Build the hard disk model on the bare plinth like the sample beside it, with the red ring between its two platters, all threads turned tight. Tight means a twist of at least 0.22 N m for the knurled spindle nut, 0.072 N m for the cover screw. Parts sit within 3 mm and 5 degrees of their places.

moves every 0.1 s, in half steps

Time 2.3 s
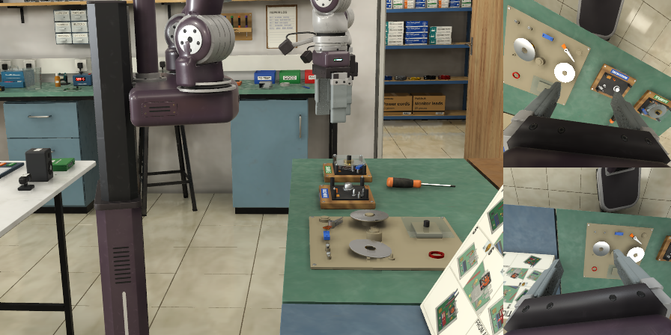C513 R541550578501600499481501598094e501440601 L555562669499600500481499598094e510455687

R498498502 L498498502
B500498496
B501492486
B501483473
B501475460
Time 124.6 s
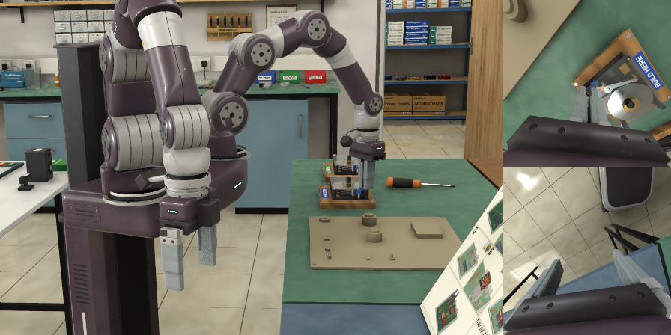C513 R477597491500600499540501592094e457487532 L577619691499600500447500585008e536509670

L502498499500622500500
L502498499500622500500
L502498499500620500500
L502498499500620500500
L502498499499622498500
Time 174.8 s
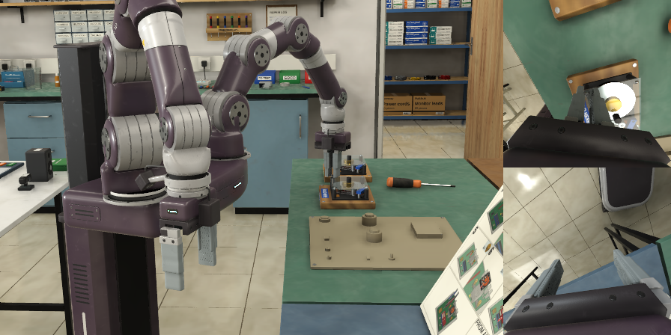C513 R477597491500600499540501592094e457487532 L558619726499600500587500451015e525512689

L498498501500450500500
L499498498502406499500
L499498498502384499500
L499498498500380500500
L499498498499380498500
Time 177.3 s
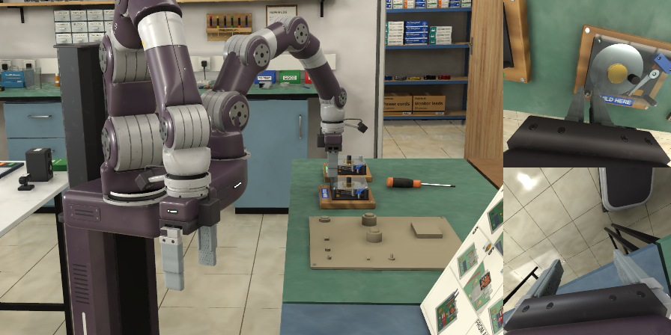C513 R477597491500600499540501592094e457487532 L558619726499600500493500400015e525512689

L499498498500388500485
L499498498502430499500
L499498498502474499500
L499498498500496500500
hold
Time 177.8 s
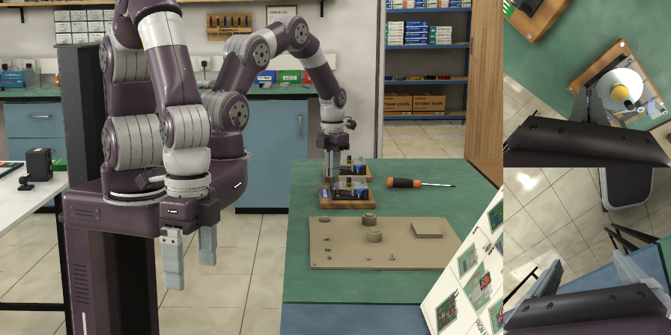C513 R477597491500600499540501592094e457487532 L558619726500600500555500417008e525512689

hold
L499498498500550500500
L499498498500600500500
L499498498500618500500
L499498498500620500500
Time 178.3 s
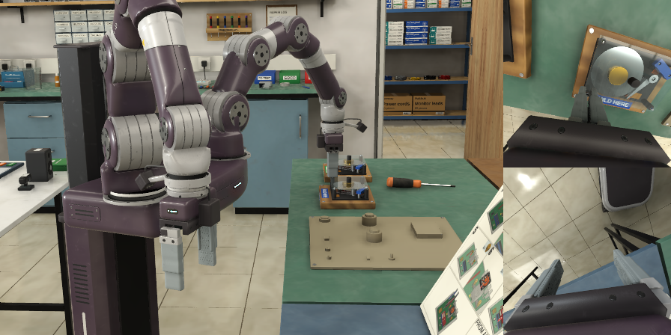C513 R477597491500600499540501592094e457487532 L558619726500600500490500401008e525512689

L499498498500620500500
L499498498500620500500
L499498498501620502500
L500498500501620502500
L500498500500620500500
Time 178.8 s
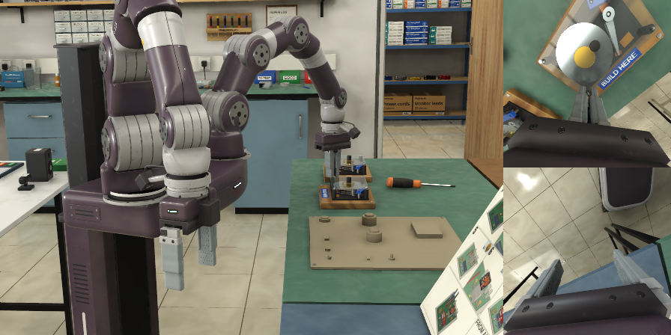C513 R477597491500600499540501592094e457487532 L558619726499600500406500466008e525512689

L500498500500620500500
L500498500500618500500
L500498500500620500500
L500498500500620500500
L500498500501620502500
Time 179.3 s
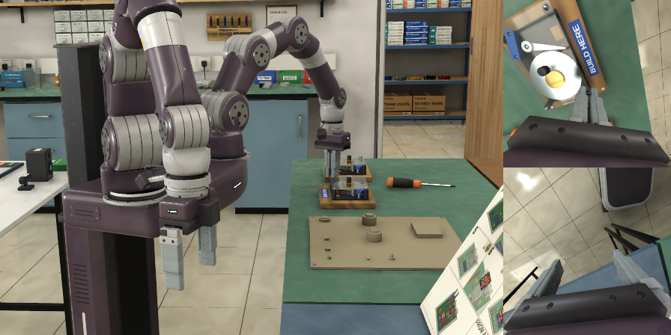C513 R477597491500600499540501592094e457487532 L558619726500600499428500569008e525512689

L500498500501622502500
L500498500500620500500
L500498500500618500500
L500498500502620499500
L500498500502622499500
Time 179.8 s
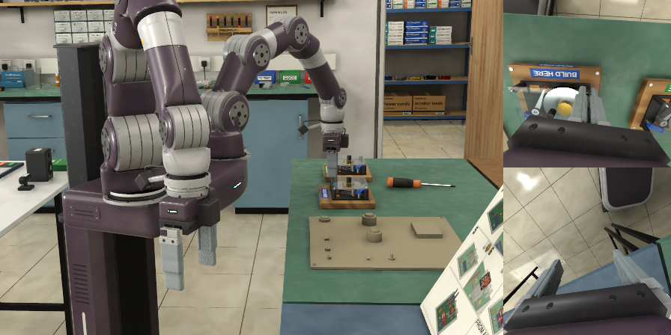C513 R477597491500600499540501592094e457487532 L558619726500600500520500598008e525512689

L500498500500620500500
L500498500500620500500
L500498500502620499500
L499498498502620499500
L499498498500620500500
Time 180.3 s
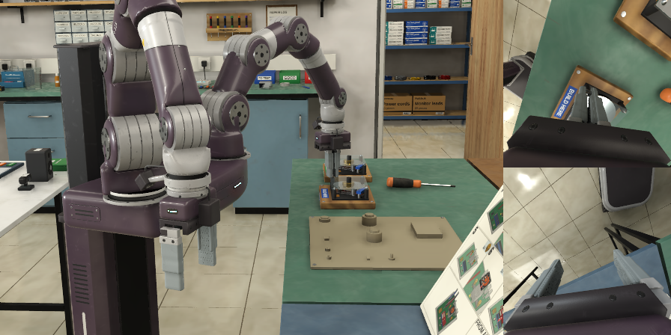C513 R477597491500600499540501592094e457487532 L558619726500600500599500515008e525512689

L499498498500620500500
L499498498502612499500
L499498498502570499500
L499498498500528500500
hold
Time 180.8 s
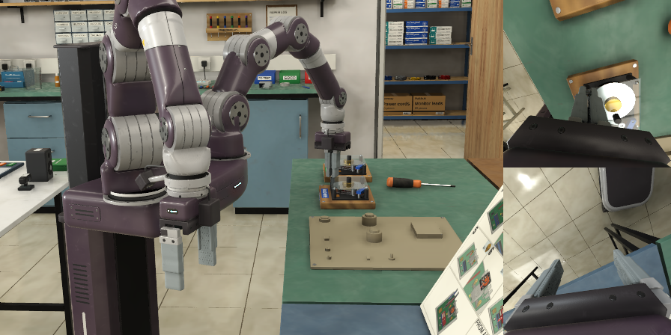C513 R477597491500600499540501592094e457487532 L558619726500600500587500451008e525512689

hold
L499498498500500500510
L499498498500500500507
hold
hold
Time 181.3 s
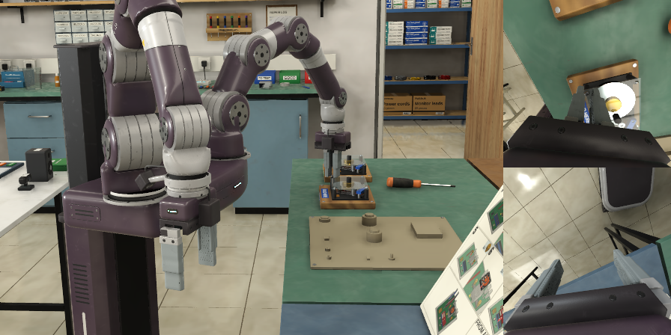C513 R477597491500600499540501592094e457487532 L558619726499600500587500451015e525512689

L498498501500492500500
L498498501500452500500
L499498498500412500500
L499498498502392499500
L499498498502386499500
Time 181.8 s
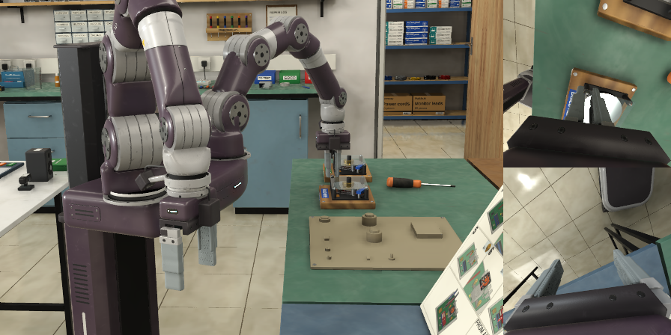C513 R477597491500600499540501592094e457487532 L558619726500600500600500503015e525512689

L499498498500386500500
L500498500500386500500
L500498500500386500500
L497498500499386498500
L497498500499386498500
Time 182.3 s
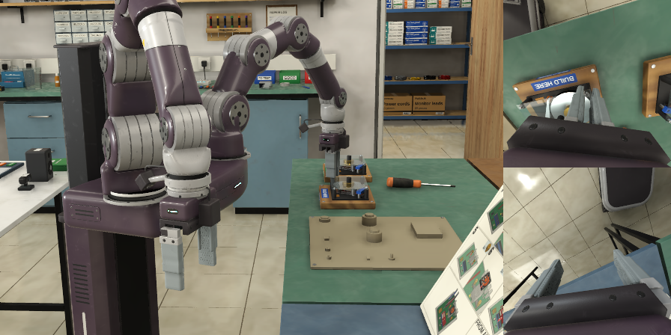C513 R477597491500600499540501592094e457487532 L558619726500600500537500593015e525512689

L499498498500386500500
L499498498500386500500
L499498498500386500500
L500498500500386500500
L500498500499388498500
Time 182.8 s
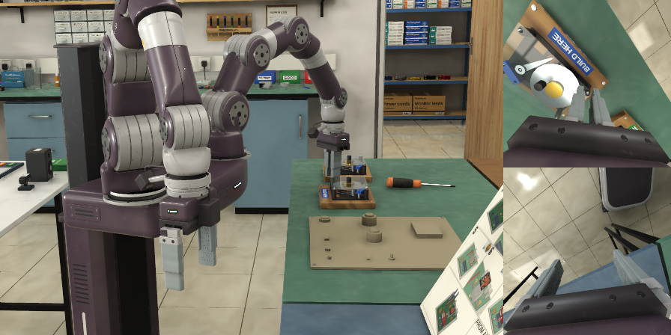C513 R477597491500600499540501592094e457487532 L558619726499600500438500578015e525512689

L497498500499390498500
L497498500500386500500
L499498498500386500500
L499498498500388500500
L499498498500388500500
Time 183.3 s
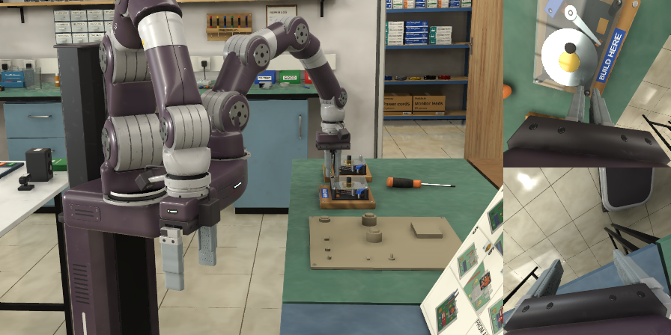C513 R477597491500600499540501592094e457487532 L558619726499600500401499485015e525512689

L499498498502386499500
L499498498502388499500
L497500500499396498485
L498500501499432498500
hold
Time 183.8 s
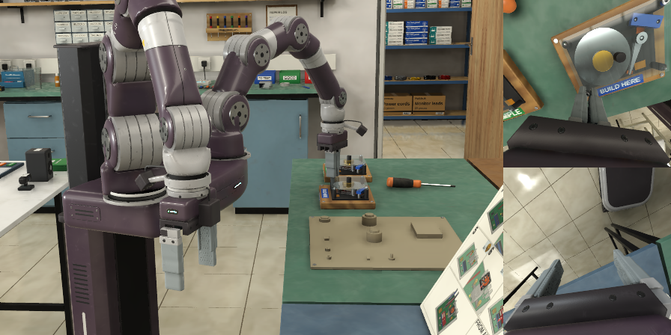C513 R477597491500600499540501592094e457487532 L558619726500600500443499418008e525512689

hold
hold
hold
L497500500501546502500
L497500500501592502500
L498500501500610500500
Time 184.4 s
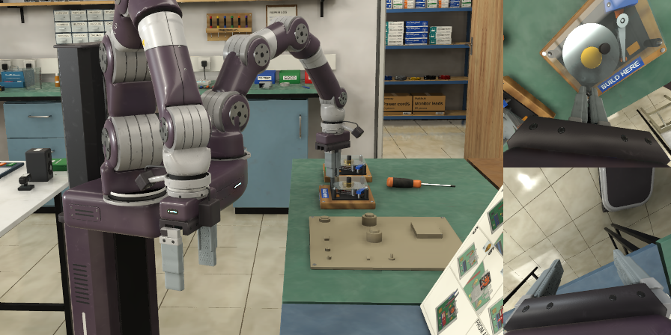C513 R477597491500600499540501592094e457487532 L558619726499600500414500449008e525512689

L498500501500612500500
L498500501500614500500
L498500501500614500500
L500500500501614502500
L500500500501612502500
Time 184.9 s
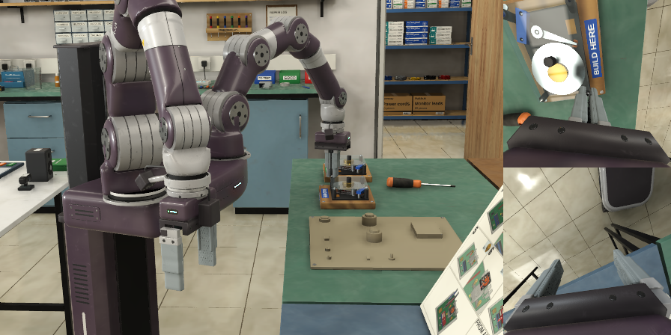C513 R477597491500600499540501592094e457487532 L558619726499600500413499549008e525512689

L500500500500612500500
L500500500500614500500
L500500500500614500500
L500500500502612499500
L500500500502614499500
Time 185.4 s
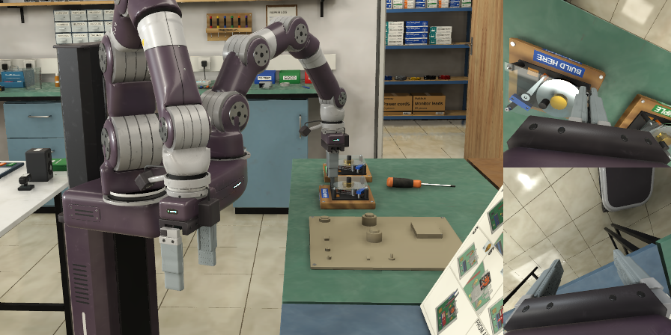C513 R477597491500600499540501592094e457487532 L558619726500600500499500600008e525512689

L500500500500614500500
L500500500501612502500
L500500500502614499500
L499500498500614500500
L499500498500614500500
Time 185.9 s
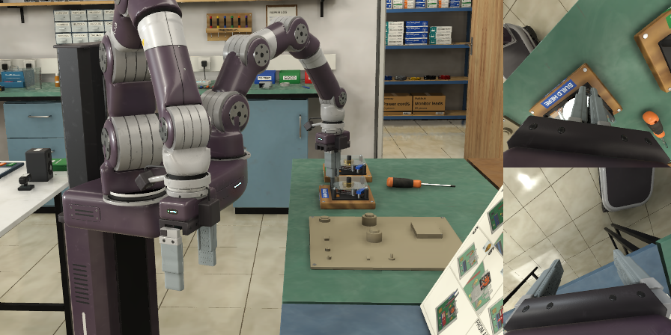C513 R477597491500600499540501592094e457487532 L558619726499600500586501551008e525512690

L500500500500614500500
L500500500502614499500
L500500500502612499500
L500500500500604500500
L500500500500568500500
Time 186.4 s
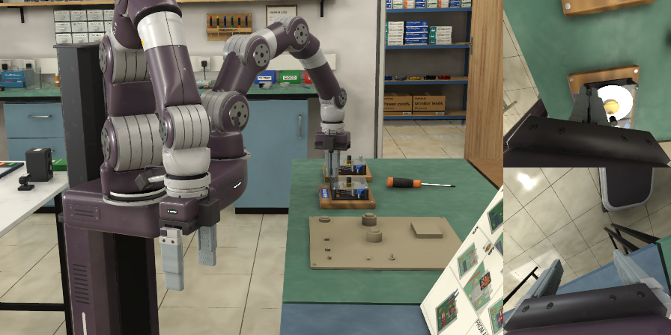C513 R477597491500600499540501592094e457487532 L558619726499600500590500456008e525512689

hold
hold
hold
L499500498500500500510
L499500498500500500507
hold
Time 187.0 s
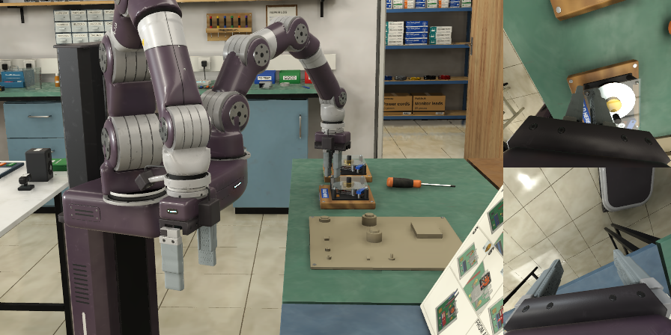C513 R477597491500600499540501592094e457487532 L558619726500600500588500452018e525512689

hold
hold
hold
L500480500
L497458500500496500523
L495434496500478500500
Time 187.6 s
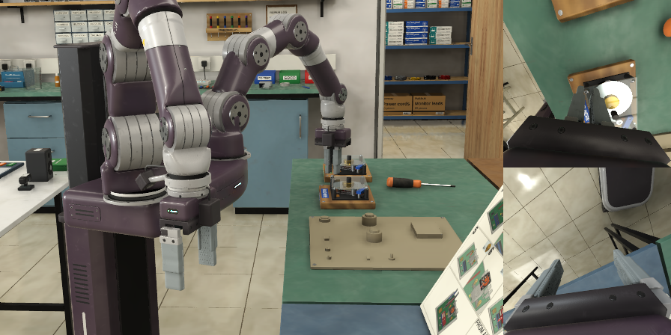C513 R477597491500600499540501592094e457487532 L558615726500600500588500453020e524510688

L487418492500460500540
L471412483500450500500
L453412472500446500500
L438420460498446501500
L431430458498444501500
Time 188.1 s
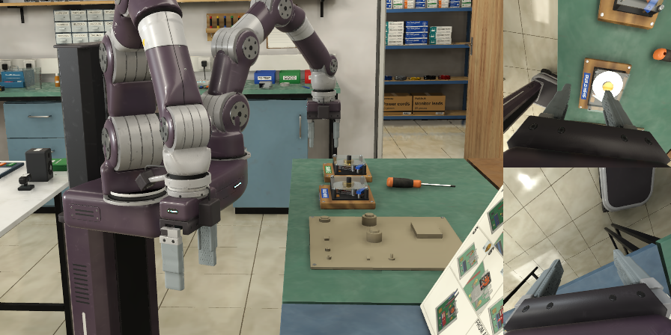C513 R477597491500600499540501592094e457487532 L549594720500600500600500494060e512495678

L439448462498444501500
L454464473498448501500
L475480486498466501500
hold
hold
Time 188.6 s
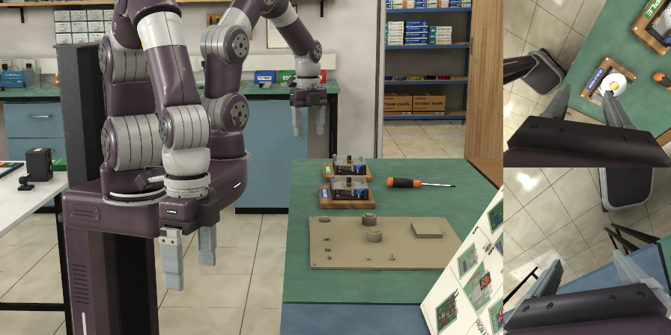C513 R477597491500600499540501592094e457487532 L540585714500600500596500530060e504488670

hold
hold
hold
hold
hold
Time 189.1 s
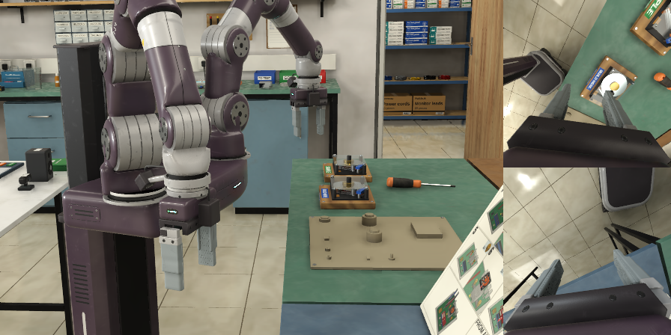C513 R477597491500600499540501592094e457487532 L540585714500600500596500529060e504488670

hold
hold
hold
hold
hold
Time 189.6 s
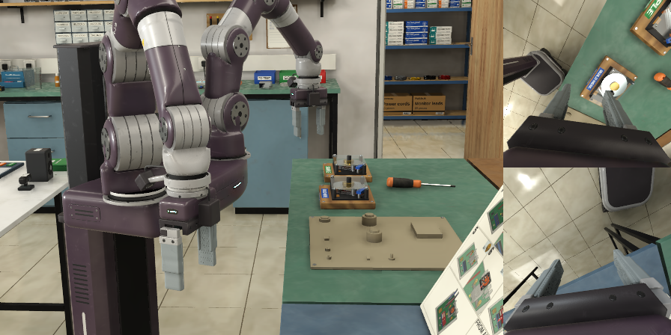C513 R477597491500600499540501592094e457487532 L540585714500600500596500529060e504488670

done
